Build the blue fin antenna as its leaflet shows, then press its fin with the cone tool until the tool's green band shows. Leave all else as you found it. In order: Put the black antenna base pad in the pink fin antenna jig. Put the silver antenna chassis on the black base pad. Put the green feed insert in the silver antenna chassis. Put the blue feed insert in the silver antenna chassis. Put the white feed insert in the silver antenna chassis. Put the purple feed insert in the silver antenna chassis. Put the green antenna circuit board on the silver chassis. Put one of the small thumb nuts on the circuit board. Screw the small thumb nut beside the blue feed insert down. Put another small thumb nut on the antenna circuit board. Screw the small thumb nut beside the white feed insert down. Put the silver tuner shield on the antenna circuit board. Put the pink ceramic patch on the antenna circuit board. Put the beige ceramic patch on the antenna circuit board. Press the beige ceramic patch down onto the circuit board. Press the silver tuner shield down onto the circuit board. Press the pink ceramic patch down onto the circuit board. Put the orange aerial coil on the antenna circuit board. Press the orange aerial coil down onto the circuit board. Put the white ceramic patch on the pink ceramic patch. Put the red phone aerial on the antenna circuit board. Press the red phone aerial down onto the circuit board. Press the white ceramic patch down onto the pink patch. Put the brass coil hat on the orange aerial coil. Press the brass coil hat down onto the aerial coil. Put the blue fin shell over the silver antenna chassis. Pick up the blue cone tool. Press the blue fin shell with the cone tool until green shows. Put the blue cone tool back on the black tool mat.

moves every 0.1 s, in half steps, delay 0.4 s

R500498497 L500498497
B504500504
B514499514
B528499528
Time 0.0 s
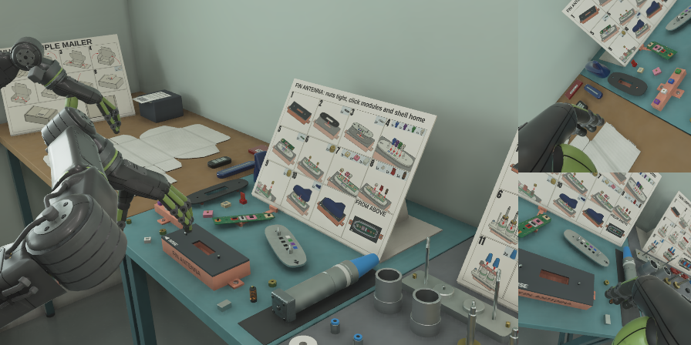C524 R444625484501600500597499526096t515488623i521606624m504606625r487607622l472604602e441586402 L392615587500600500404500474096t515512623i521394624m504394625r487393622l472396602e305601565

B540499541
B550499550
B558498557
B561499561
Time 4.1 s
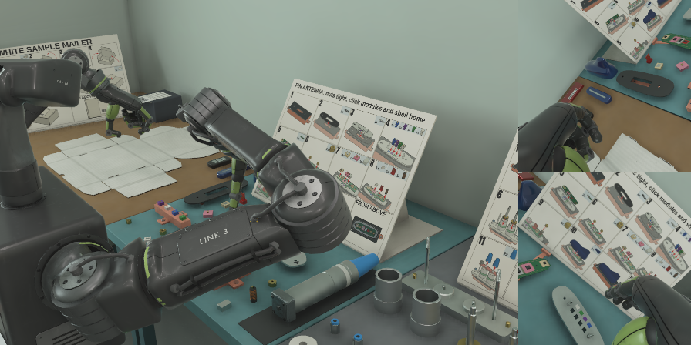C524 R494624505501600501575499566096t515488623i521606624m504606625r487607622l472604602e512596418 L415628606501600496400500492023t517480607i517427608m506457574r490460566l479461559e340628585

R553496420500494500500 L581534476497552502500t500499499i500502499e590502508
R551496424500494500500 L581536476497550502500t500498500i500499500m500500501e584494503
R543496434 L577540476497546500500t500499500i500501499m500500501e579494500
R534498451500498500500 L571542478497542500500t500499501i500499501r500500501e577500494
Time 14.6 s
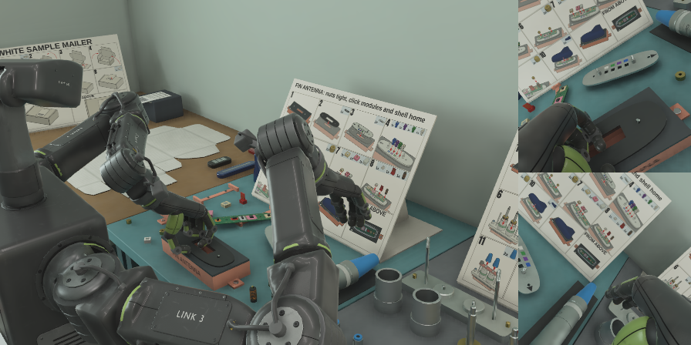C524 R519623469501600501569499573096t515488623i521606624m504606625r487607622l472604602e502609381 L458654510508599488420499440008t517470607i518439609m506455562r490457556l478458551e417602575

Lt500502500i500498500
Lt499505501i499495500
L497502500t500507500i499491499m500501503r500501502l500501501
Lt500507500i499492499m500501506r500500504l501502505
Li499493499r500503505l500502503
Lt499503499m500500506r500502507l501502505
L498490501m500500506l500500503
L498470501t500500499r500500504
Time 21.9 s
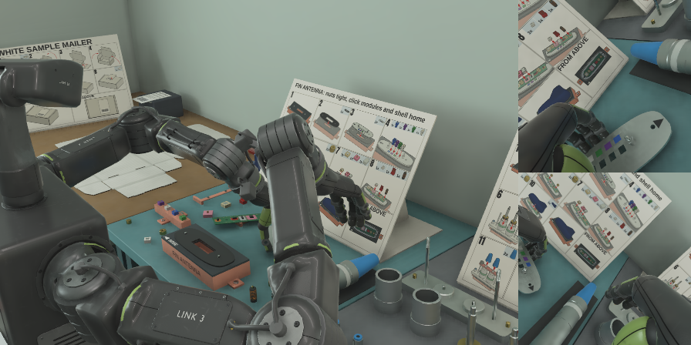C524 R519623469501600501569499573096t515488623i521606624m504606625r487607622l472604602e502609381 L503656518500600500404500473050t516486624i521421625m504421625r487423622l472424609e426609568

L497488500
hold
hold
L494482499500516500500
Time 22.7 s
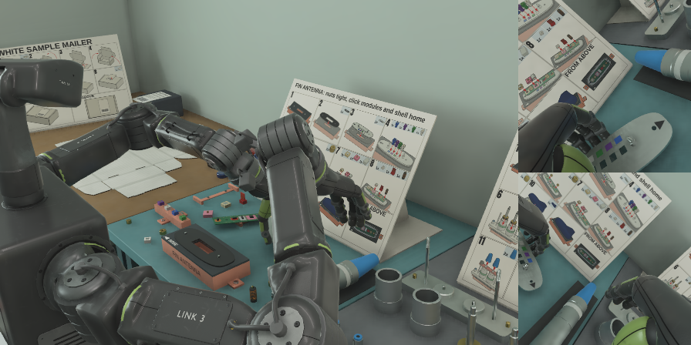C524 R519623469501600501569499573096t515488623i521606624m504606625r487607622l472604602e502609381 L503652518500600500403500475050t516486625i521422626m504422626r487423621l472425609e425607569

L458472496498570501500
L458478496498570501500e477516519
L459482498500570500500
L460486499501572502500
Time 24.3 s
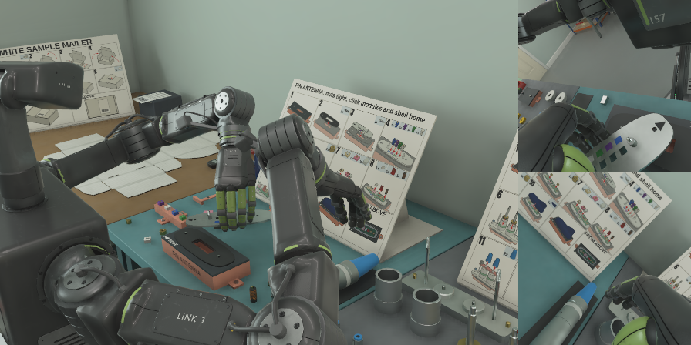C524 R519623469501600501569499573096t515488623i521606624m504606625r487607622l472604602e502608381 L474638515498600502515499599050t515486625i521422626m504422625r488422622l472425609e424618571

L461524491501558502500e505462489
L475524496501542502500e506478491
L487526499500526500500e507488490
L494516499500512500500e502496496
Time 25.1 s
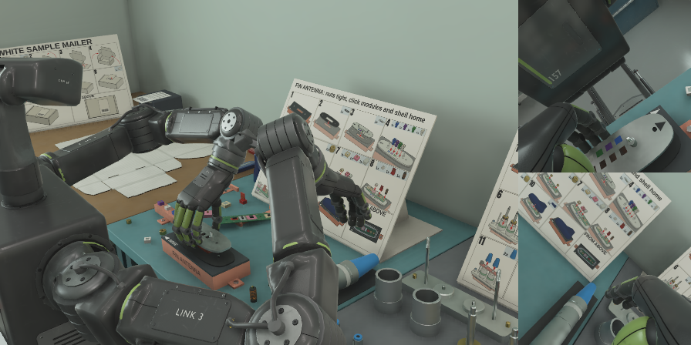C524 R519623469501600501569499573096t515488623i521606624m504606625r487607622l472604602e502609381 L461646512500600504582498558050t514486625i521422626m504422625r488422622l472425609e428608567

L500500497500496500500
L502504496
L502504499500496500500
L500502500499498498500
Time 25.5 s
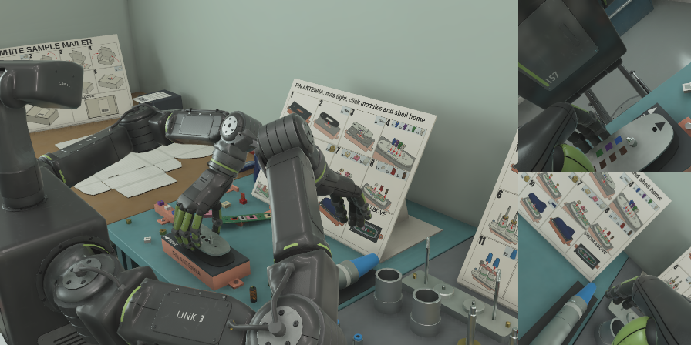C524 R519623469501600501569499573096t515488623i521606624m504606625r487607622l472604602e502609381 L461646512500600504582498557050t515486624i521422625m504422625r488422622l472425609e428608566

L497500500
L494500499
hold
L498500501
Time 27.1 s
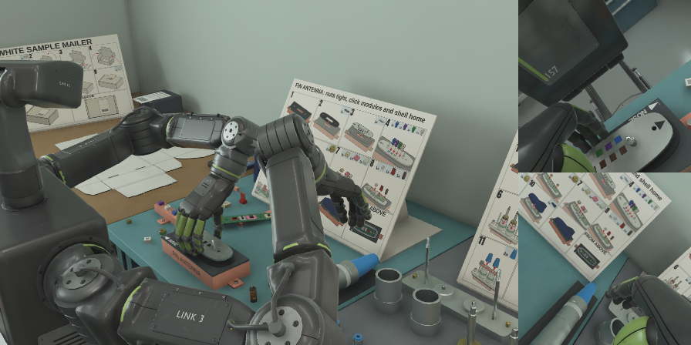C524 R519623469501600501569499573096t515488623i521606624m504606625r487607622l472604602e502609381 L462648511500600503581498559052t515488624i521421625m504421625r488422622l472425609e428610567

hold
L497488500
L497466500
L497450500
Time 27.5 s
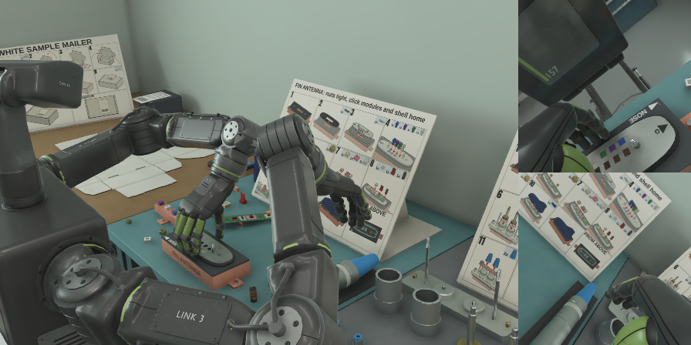C524 R519623469501600501569499573096t515488623i521606624m504606625r487607622l472604602e502609381 L462648511500600503580498559062t515492624i521415625m504415625r488415622l472413609e428610567

L496446501e500466493
L497456500
L498478501
hold
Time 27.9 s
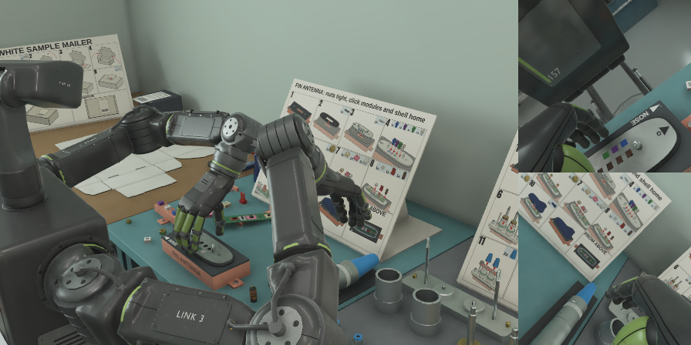C524 R519623469501600501569499573096t515488623i521606624m504606625r487607622l472604602e502609381 L462644511500600503580498559062t515492624i521415625m504415625r488414621l472413609e428607566

hold
hold
Li500499500m500501500
Lt500504501i499494501m500511498r500507499l501501500
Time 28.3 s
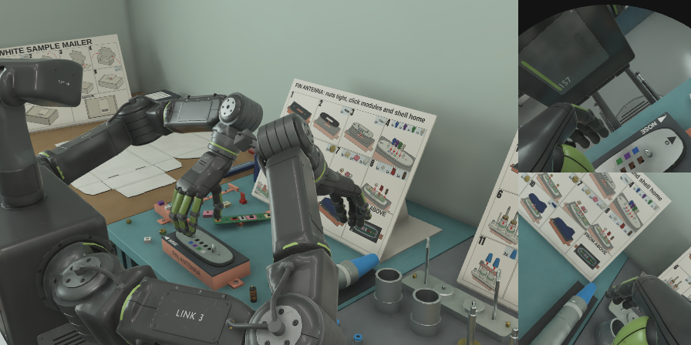C524 R519623469501600501569499573096t515488623i521606624m504606625r487607622l472604602e502609381 L462637511500600503580498559062t515492624i521415625m504415625r488414621l472413609e428603565

Lt500512500i497486500m500532480r500527490l503518500
Lt500517499i495484499m501538461r502544466l506542487
Lt500516498i495486498m502528455r502537450l506547463
Lr502519456l504529453
Li499497499
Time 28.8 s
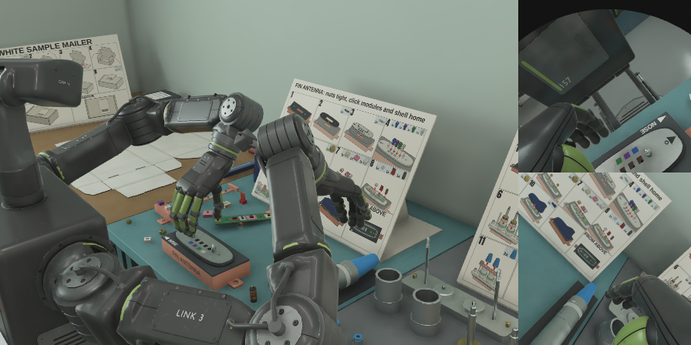C524 R519623469501600501569499573096t515488623i521606624m504606625r487607622l472604602e502609381 L462637511500600503580498559063t515494625i520411626m504421624r488418621l473413609e428603565

Lm500501495r500500493l499498484
Lr500500498l500499496
L494498505t500489501i500512501l501500497
L492500513i500511502
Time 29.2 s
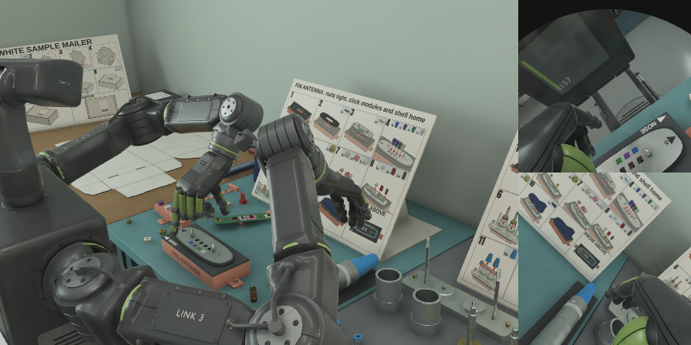C524 R519623469501600501569499573096t515488623i521606624m504606625r487607622l472604602e502609381 L462637511500600503580498559071t515512623i515396624m506456577r490460570l479463569e428603565

L490502520t500486501i500513501
L489502523t500490497i500512490
L487504527t500488490i500511489
L485504533t501487483i501511483
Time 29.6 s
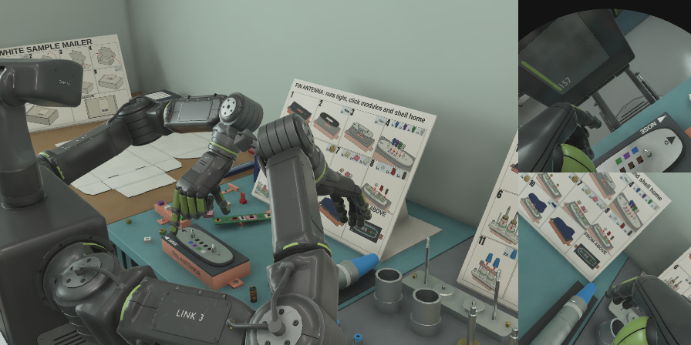C524 R519623469501600501569499573096t515488623i521606624m504606625r487607622l472604602e502609381 L462637512500600503580498559063t515507624i515402625m506457574r490460566l479461560e427603566

L483506537t501491485i501509489
L482506540499500498500t501489491i501510494
L483506542t501489497i501510499e469502525
L482506543t501490499i501505500e468496524
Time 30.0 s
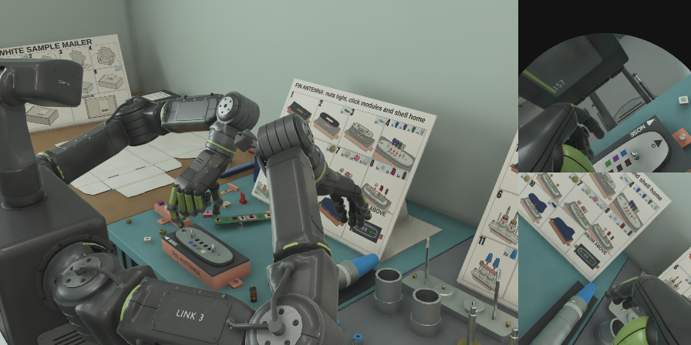C524 R519623469501600501569499573096t515488623i521606624m504606625r487607622l472604602e502609381 L460638517500600503580498559039t515491619i515418616m506457574r490460566l479461559e424605570

L480508544500498500500t500498499i501504499e465490523
L479508545i500502500e462488523
L480508547497500500500t500502500e468500521
L481510546t500498500i500501500e470506520
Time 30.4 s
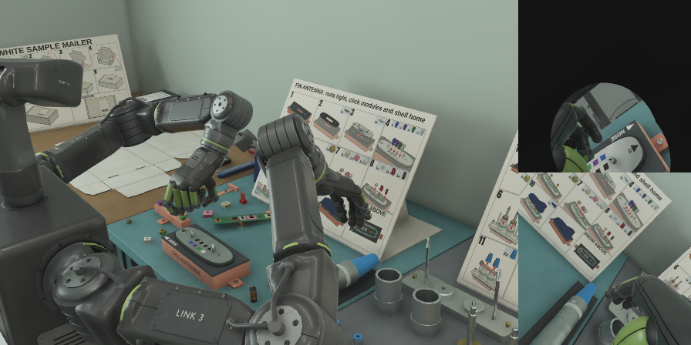C524 R519623469501600501569499573096t515488623i521606624m504606625r487607622l472604602e502609381 L456640526501600503580498559019t517478607i517430608m506457574r490460566l479461559e417606575

L481514546t500499500i500502499e466492518
L480514544t500496499i501504498m500500497r500499498l500500498e465488516
L481514539t500499500i500501500m500499500r500499500l500499500
L485518533t500499500i500499500l500500501
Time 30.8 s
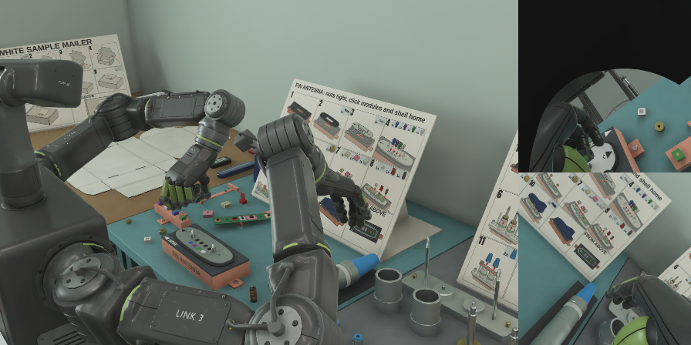C524 R519623469501600501569499573096t515488623i521606624m504606625r487607622l472604602e502609381 L452642536501600501580499560017t517477606i517432608m506457574r490460566l479461559e410606580

L488522528m500500502r500500501l500500501e478508511
L487522527499498498500e479494508
L490520520e480494507
L493518510500500500500e491502504
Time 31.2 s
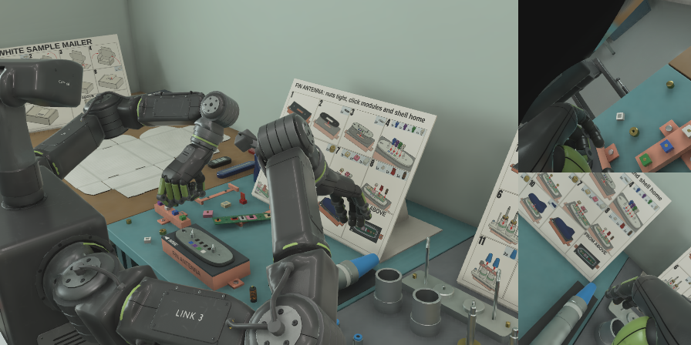C524 R519623469501600501569499573096t515488623i521606624m504606625r487607622l472604602e502609381 L449645545501600501580499560013t517474606i518434607m506457573r490459565l479461559e403605583

L497518502e501508502
L498516501e501510502
L498512501e498506501
hold
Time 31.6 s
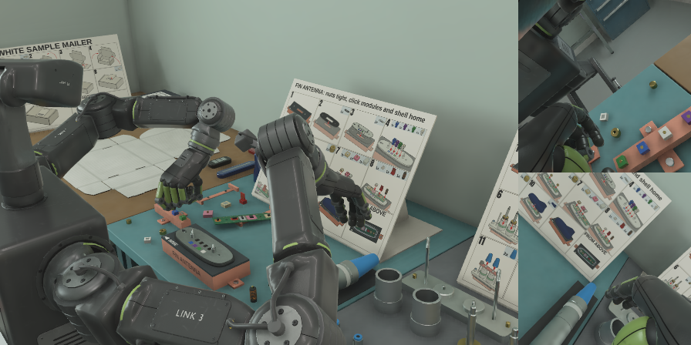C524 R519623469501600501569499573096t515488623i521606624m504606625r487607622l472604602e502609381 L447650550501600500579499561014t517474606i517433607m506457574r490460566l479461559e400605585

hold
L497498500
hold
hold
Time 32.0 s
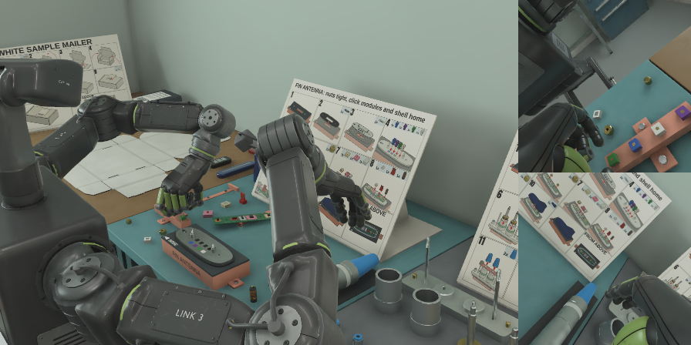C524 R519623469501600501569499573096t515488623i521606624m504606625r487607622l472604602e502609381 L447654550501600501580499560014t517474606i517433607m506457574r490460566l479461559e400607585

L498510501498498501500
L498518501
L498514501498498501500
hold
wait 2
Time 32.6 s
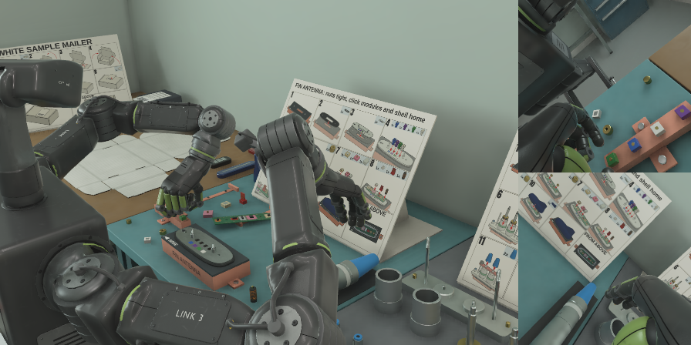C524 R519623469501600501569499573096t515488623i521606624m504606625r487607622l472604602e502609381 L447655550500600500579500561014t517474606i517433607m506457574r490460566l479461559e400608585

hold
Lt500495500i500504500
hold
Lt501496500i501504500
Lt501498500i501505500
hold
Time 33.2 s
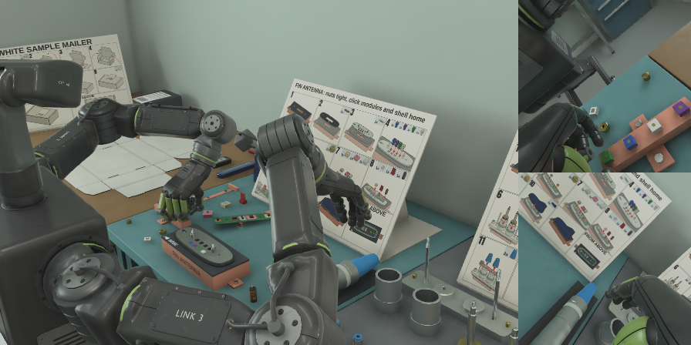C524 R519623469501600501569499573096t515488623i521606624m504606625r487607622l472604602e502609381 L447657550500600500579500561014t517474606i517433607m506457574r490460566l479461559e400608585

Lt500498500i500505500
Lt500497500i500505500
hold
Lt500497500i501505500
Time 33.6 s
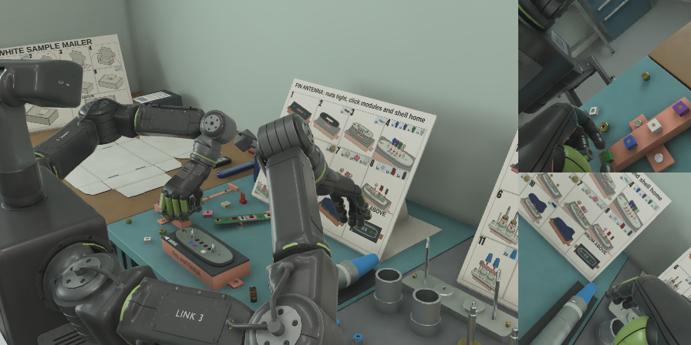C524 R519623469501600501569499573096t515488623i521606624m504606625r487607622l472604602e502609381 L447657550500600500579500561006t518469606i518439608m506457574r490460566l479461559e400608585

Lt500497500i500501500
Lt500497500i500499500
Lt500500499i500502499
Lt500498498i501505497m500500497r500500497l500500498
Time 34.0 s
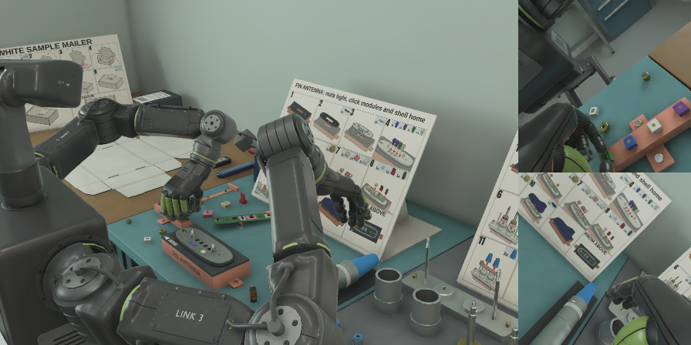C524 R519623469501600501569499573096t515488623i521606624m504606625r487607622l472604602e502609381 L447657550500600499579500561001t518466606i518443608m506457574r490460566l479461559e400608585

Li501506497l501500497
L497498500t500496498i501506497m500500497r500500497
L498492501m500500497r500500497l501499497
L498486501i501505498m500500497r500500497
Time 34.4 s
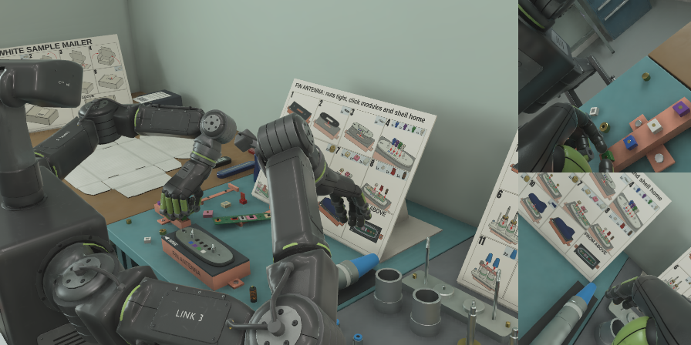C524 R519623469501600501569499573096t515488623i521606624m504606625r487607622l472604602e502609381 L447657550500600500579500561001t518466606i519443608m506457573r490460565l478461559e400608585

L498480501m500500497l500500498
L497476500m500500497r500500497l500500498
L497472500
L497472500t501495497m500500497r500499497l500499498
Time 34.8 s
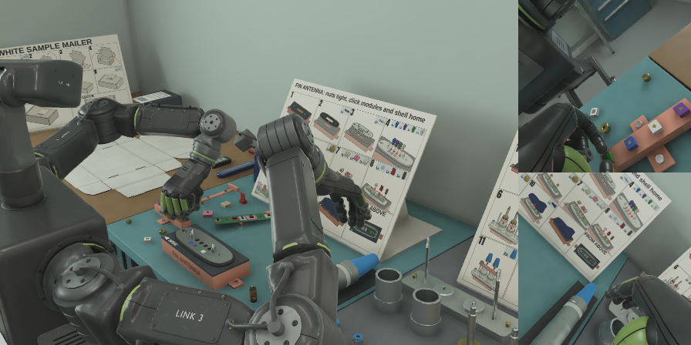C524 R519623469501600501569499573096t515488623i521606624m504606625r487607622l472604602e502609381 L447655550500600500579500561001t518466607i519444608m506457569r490460561l479460555e400608585

L500482500
hold
Lm500499498r500499499l500499498
hold
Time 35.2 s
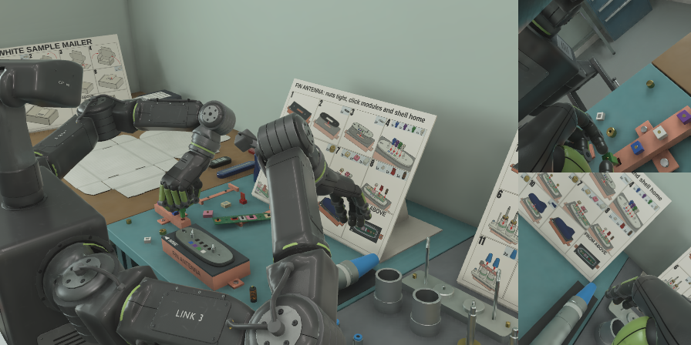C524 R519623469501600501569499573096t515488623i521606624m504606625r487607622l472604602e502609381 L447650550500600499579500561001t517466607i519444608m506457566r490460559l479460553e400606585

L497496500501498502500
L499484498501484502500m500499499r499499499e493486500
L500470497500466500500e482480503
L503462490499448498500e470480507
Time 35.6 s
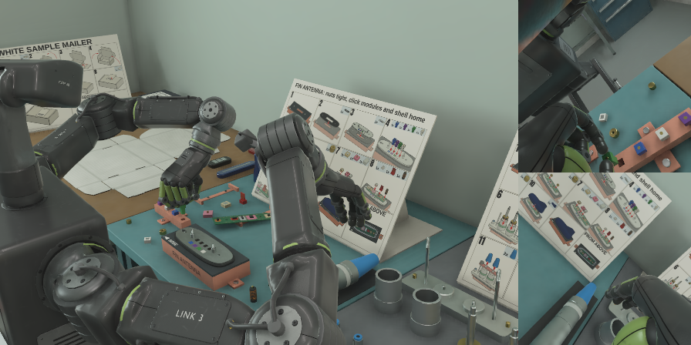C524 R519623469501600501569499573096t515488623i521606624m504606625r487607622l472604602e502609381 L447649550500600499579500561001t518466606i519444608m506456563r490458557l478459551e400605585

L507462482500436497500e464484509
L508468477502430499500e461484508
L508476474500428500500e459486508
L509482471500428500500e451486508
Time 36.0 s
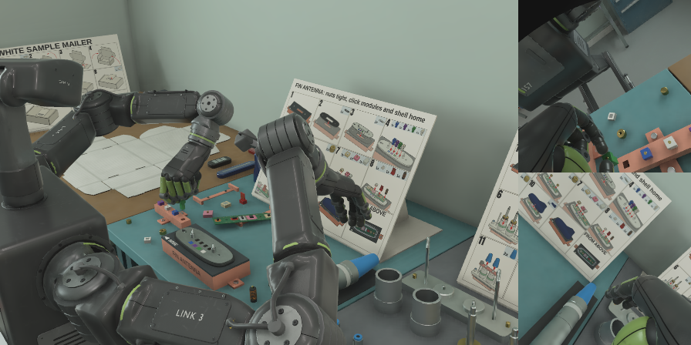C524 R519623469501600501569499573096t515488623i521606624m504606625r487607622l472604602e502609381 L448644549499600500563501578002t518466606i519444608m506455563r490458556l478458551e397602585

L508488470500428500500e449488508
L505490469499428498500e448488506
L505492469499428498500e448486503
L506494468500428500500e453480500
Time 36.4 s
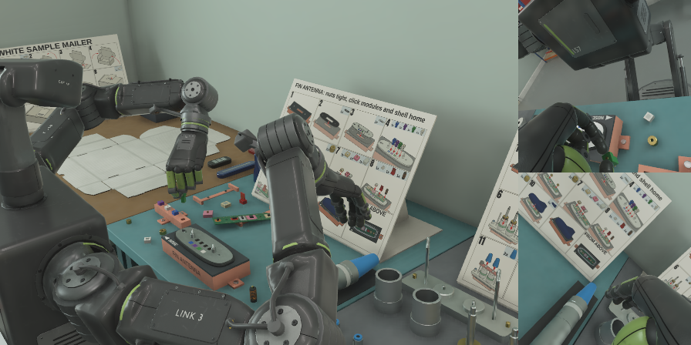C524 R519623469501600501569499573096t515488623i521606624m504606625r487607622l472604602e502609381 L450639544499600501515499599002t518466606i519444608m506455563r490458556l478458551e388599587

L505496466502428499500e459474495
L507496465502428499500e464466491
L507498465499428498500e474458484
L509498464499428498500e485446476
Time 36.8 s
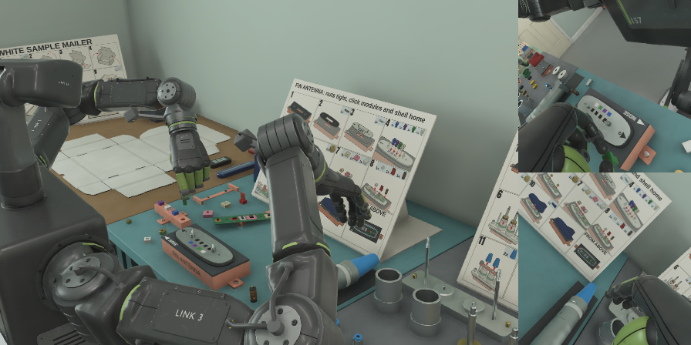C524 R519623469501600501569499573096t515488623i521606624m504606625r487607622l472604602e502609381 L452638537499600500462499592002t518466606i519444608m506455563r490458556l478458551e378595587

L510498463500428500500e497430465
L512500462498428501500e510418453
L512500462498428501500
L515502462500428500500
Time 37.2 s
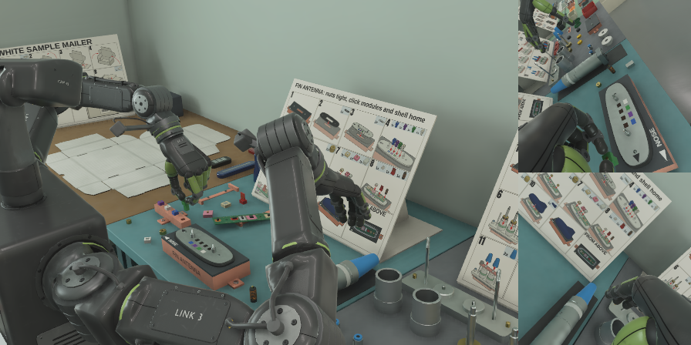C524 R519623469501600501569499573096t515488623i521606624m504606625r487607622l472604602e502609381 L454637529499600500420499560002t518466606i519444608m506455563r490458556l478458551e373586584

L517504463500428500500
L519506461499428498500
L520510463499426498500e567432395
L518518467500430500500e577454405
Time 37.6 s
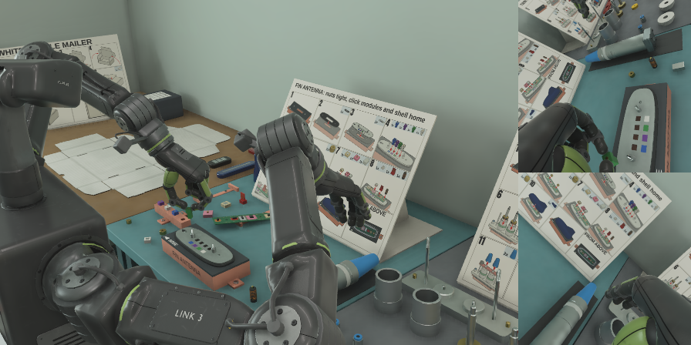C524 R519623469501600501569499573096t515488623i521606624m504606625r487607622l472604602e502609381 L457638521498600499401498511002t518466606i519444608m506455563r490458556l478458551e378567571

L516524471500436500500e586490438
L510528480499452498500e577514474
L504528492497470500500
L500516500497486500500
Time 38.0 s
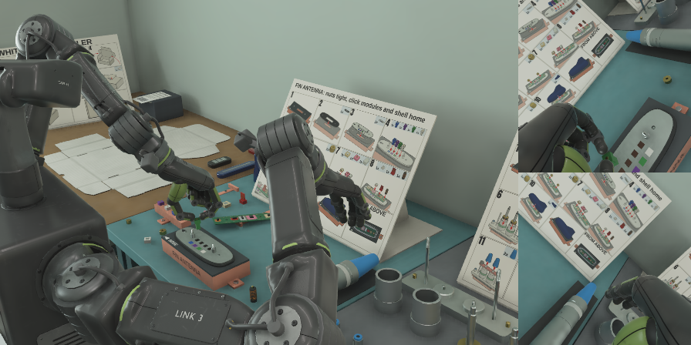C524 R519623469501600501569499573096t515488623i521606624m504606625r487607622l472604602e502609381 L462640513499600499408499460002t518466606i519444608m506455563r490458556l478458551e392554551

L498506501
hold
hold
L500500503
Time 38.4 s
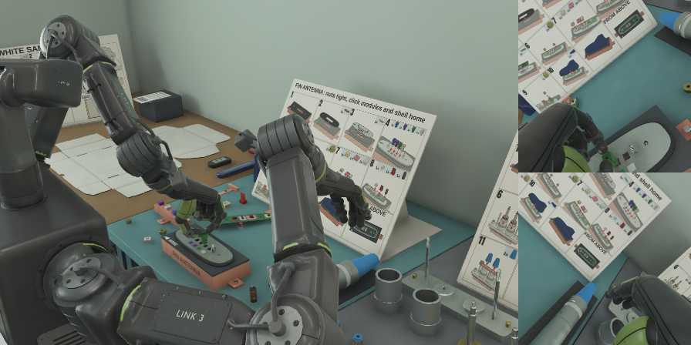C524 R519623469501600501569499573096t515488623i521606624m504606625r487607622l472604602e502609381 L464646510500600497421498438002t518466606i519444608m506455563r490458556l478458551e403556546

L501502504500502500500
L499502506
L498502504
L500502503
L500502503
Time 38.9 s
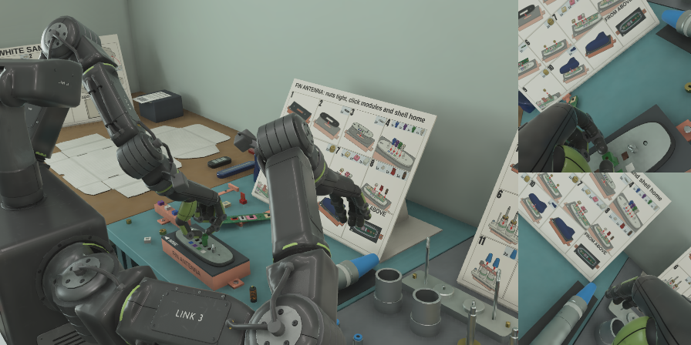C524 R519623469501600501569499573096t515488623i521606624m504606625r487607622l472604602e502609381 L464646510500600497421498438002t518466606i519444608m506455563r490458556l478458551e404556547

L498504501
hold
L498504501
hold
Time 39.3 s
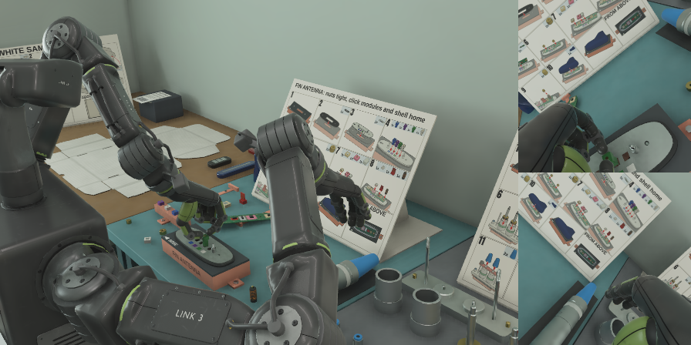C524 R519623469501600501569499573096t515488623i521606624m504606625r487607622l472604602e502609381 L464647511500600497421498439002t518466606i519443608m506455563r490458556l478458551e404556547

hold
hold
L498502501
L498506501
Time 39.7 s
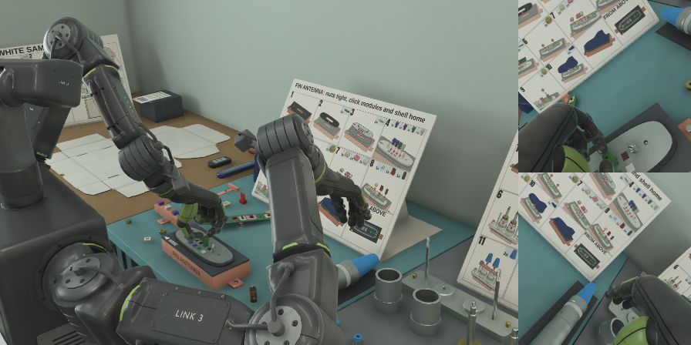C524 R519623469501600501569499573096t515488623i521606624m504606625r487607622l472604602e502609381 L464648511500600497421498439002t518466606i519443608m506455563r490458556l478458551e404557547

L497510502
L498510501
L498506501
L498502501
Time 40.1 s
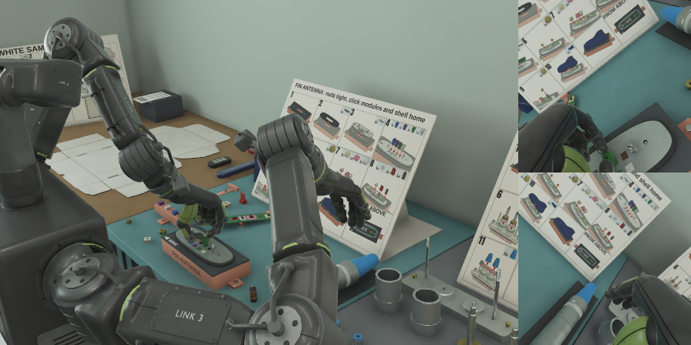C524 R519623469501600501569499573096t515488623i521606624m504606625r487607622l472604602e502609381 L464648511500600497421498439002t518466606i519443608m506455563r490458556l478458551e405557547

L498500501
hold
hold
Lt501497499i500504498
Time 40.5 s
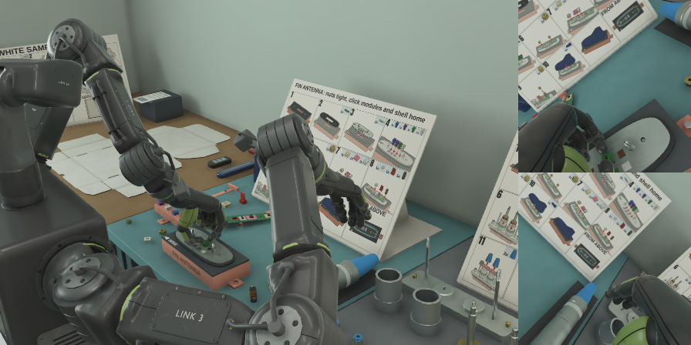C524 R519623469501600501569499573096t515488623i521606624m504606625r487607622l472604602e502609381 L464650511500600497421498439002t518466606i519443608m506455563r490458556l478458551e406557547

Lt500499499i500501499
Lt500501500i500499500
Lt500503500i500496500
Lt500506500i500494500
Lt500504500i499492500m500501505r500500503l500501504
